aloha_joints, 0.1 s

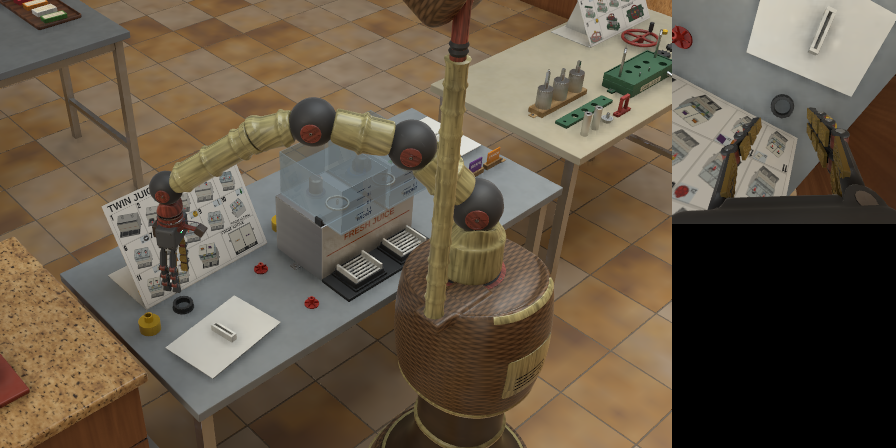R joints -43 46 22 58 0 54 8, 580 511 117, -1 0 -100, -56 83 0, 74. Torso joints 192. Base. Camera -985 1368 1616, 59 -53 -61, -66 -75 1
[-0.746, 0.798, 0.382, 1.007, 0.005, 0.951, 0.144, 0.56, 0.192, 0.000, 0.000, 0.000]

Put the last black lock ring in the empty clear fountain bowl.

[-0.748, 0.837, 0.405, 1.001, -0.004, 0.885, 0.150, 0.56, 0.192, 0.000, 0.000, 0.000]
